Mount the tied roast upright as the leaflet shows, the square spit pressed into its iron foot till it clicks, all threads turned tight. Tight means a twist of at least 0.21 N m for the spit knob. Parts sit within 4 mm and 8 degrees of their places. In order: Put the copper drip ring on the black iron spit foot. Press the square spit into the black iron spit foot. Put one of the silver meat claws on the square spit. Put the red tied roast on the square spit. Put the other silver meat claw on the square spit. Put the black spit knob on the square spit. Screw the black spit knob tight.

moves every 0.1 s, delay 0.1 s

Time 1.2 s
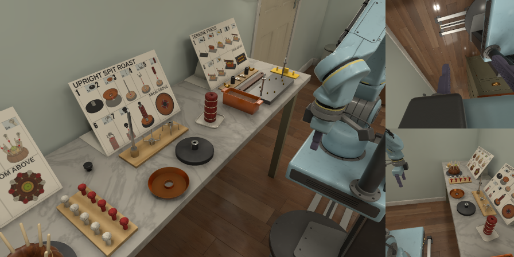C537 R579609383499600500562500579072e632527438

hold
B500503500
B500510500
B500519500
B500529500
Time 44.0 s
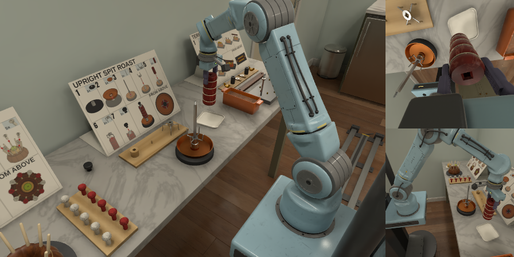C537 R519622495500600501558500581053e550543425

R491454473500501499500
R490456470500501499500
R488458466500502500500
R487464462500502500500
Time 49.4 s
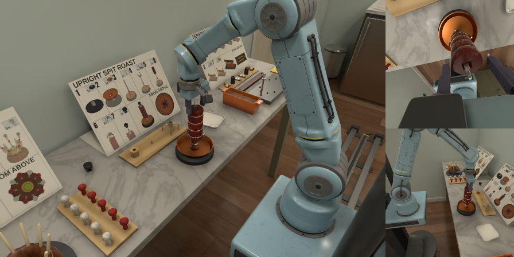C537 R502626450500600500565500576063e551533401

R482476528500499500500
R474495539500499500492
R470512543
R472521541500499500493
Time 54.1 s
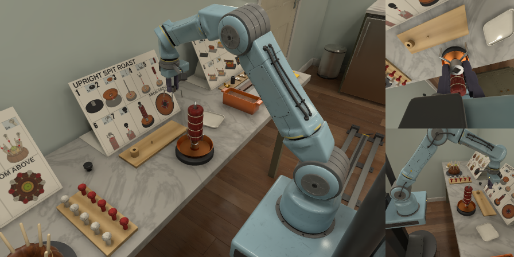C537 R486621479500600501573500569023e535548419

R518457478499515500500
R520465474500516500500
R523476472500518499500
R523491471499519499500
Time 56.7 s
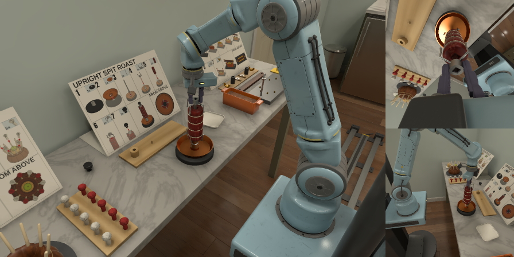C537 R505621455500600500598500520023e552533399

R500505500
R500505500
R500506500
R500506500
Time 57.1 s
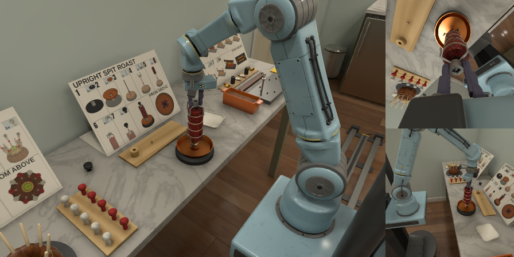C537 R505623455500600500598500520023e551533400

R500505500
R500505500
R500505500
hold
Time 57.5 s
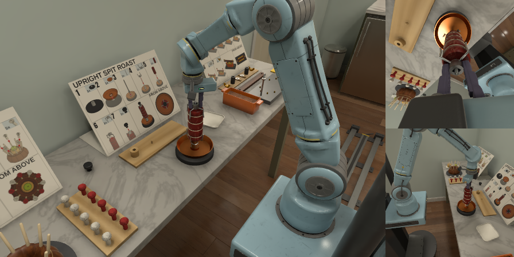C537 R505626455500600500598500520023e550534400

hold
R500500499500500500511
hold
hold
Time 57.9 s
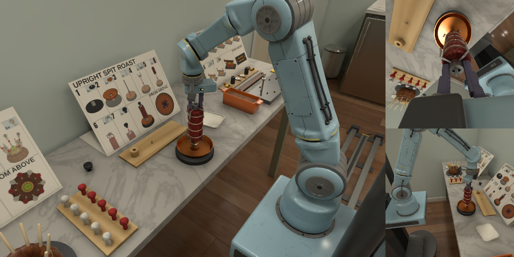C537 R505626455500600500598500520027e550534400

hold
hold
R499489500
R498475500
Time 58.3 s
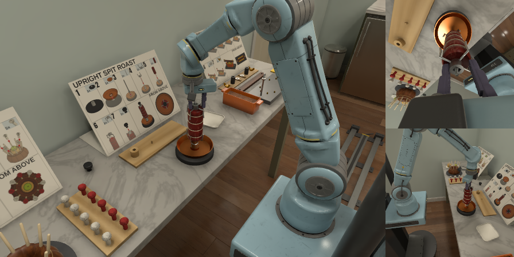C537 R505626455500600500598500520034e550534400

R492468497500498500500
R483470495501496500500
R469488491502493501500
R459510487503490501503
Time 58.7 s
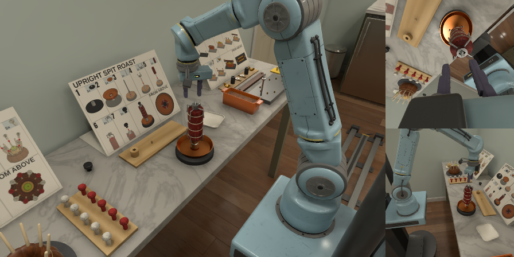C537 R499613453500600501597500524034e552532398

R452523485504489501500e468513497
R451525484504489502503e467515496
R453525484504489502500
R454526485504489502500
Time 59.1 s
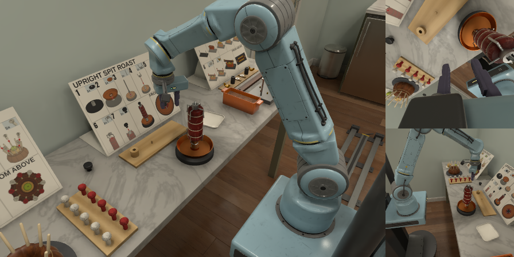C537 R479622447497600507592500540038e541537397

R453526485504489503500
R453526485504489503500
R453526485504489503503
R452526485503489503500
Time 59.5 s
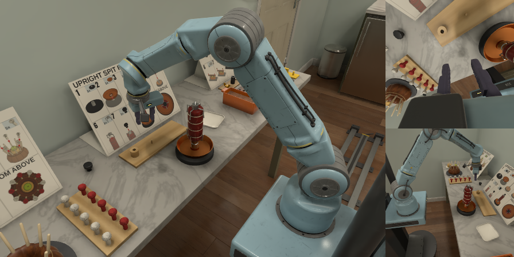C537 R459634440493599511584500555040e527546396

R453526485503489503500
R452527485504489503500
R453526485504489504500
R453525485503489504503
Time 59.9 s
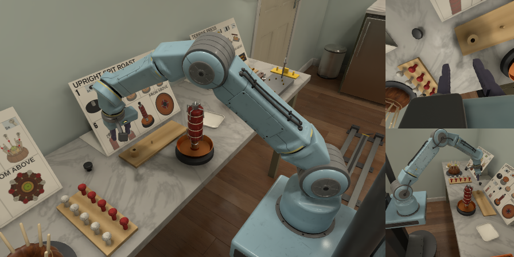C537 R438645433487598515573499568041e513558395

R453525485502489504500
R454526485502489504500
R460528489502491503500
R469530495502494502500
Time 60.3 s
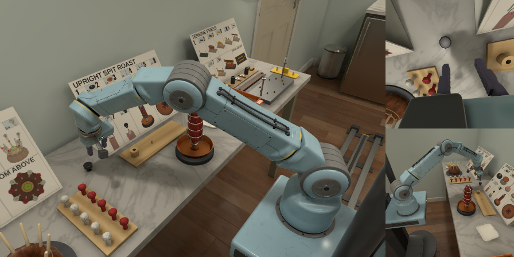C537 R418656427480597515561500579044e502574395

R479528499501497502500
R489522502
R496512503
hold
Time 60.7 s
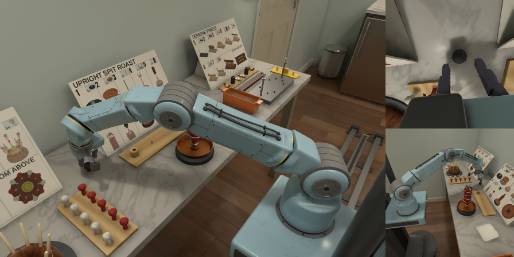C537 R411667426478596516558500582044e495588395

hold
R500500500
R500500500500499500500
R500500500
